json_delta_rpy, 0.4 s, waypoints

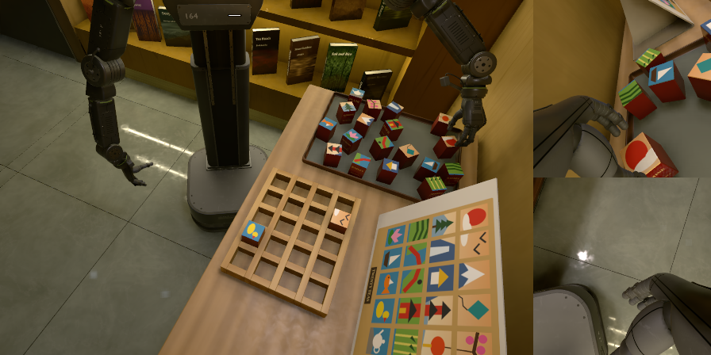R 180 -330 550, -40 68 -61, 43 -45 -78, 81, tips 13 -10 103, 18 89 104, 3 90 105, -11 90 102, -24 88 86. L 410 693 942, 0 -1 -100, -100 2 0, 52, tips 13 -7 105, 20 -71 106, 6 -71 105, -8 -34 55, -18 -32 50. Base. Camera 992 21 1608, -58 10 -81, 12 99 4

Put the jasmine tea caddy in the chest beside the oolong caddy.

{"right": {"position": {"x": -0.3, "y": -0.4, "z": -0.2}, "rotation": {"roll": 0.1, "pitch": 0.0, "yaw": 0.0}, "thumb": {"thumb_x": 0.0, "thumb_y": 0.1, "thumb_z": 0.0}, "index": {"index_x": 0.0, "index_y": -0.1, "index_z": 0.0}, "ring": {"ring_x": 0.0, "ring_y": -0.1, "ring_z": 0.0}}, "left": {"position": {"x": -1.2, "y": 1.7, "z": -26.4}, "rotation": {"roll": 0.6, "pitch": -0.2, "yaw": 0.0}, "thumb": {"thumb_x": 0.0, "thumb_y": 0.7, "thumb_z": 0.0}, "index": {"index_x": 0.0, "index_y": -0.2, "index_z": 0.0}, "middle": {"middle_x": 0.0, "middle_y": -0.2, "middle_z": 0.0}, "ring": {"ring_x": -0.1, "ring_y": -0.7, "ring_z": -0.8}, "little": {"little_x": 0.1, "little_y": 0.0, "little_z": 0.1}}, "base": {"forward": -0.1, "left": 0.0, "turn_left": 0.0}}
